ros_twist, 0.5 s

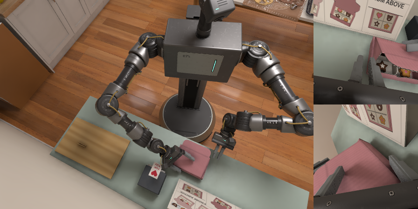R 584 1 73, 25 80 -54, 55 -58 -60, 97. L 522 154 100, 77 -23 -59, -28 -96 1, 13. Base. Camera 768 -51 1181, -42 -13 -90, -16 98 -7

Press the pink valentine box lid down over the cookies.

right_twist: {linear: {x: 0.001, y: 0.000, z: -0.001}, angular: {x: 0.00, y: 0.00, z: 0.00}}
right_gripper: {position: 0.097}
left_twist: {linear: {x: 0.038, y: -0.055, z: 0.096}, angular: {x: 0.11, y: 0.34, z: 0.00}}
left_gripper: {position: 0.034}
cmd_vel: {linear: {x: 0.000, y: 0.000}, angular: {z: 0.000}}
